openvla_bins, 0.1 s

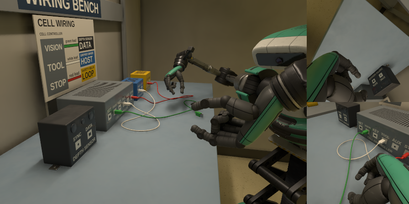R 111 -50 1070, 24 92 -30, -92 12 -36, 16, tips 15 25 124, 15 69 125, 7 43 74, -10 40 66, -21 39 60. L 82 30 417, -86 -11 50, -5 -95 -30, 15, tips 15 -25 124, 15 -69 126, 7 -43 74, -10 -40 66, -22 -39 60. Base. Camera 370, 0 -95 -30

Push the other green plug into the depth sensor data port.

141 139 125 127 121 125 44 128 128 128 128 128 128 128 128 128 128 128 128 128 128 128 128 128 128 128 128 128 42 128 128 128 128 128 128 128 128 128 128 128 128 128 128 128 128 128 128
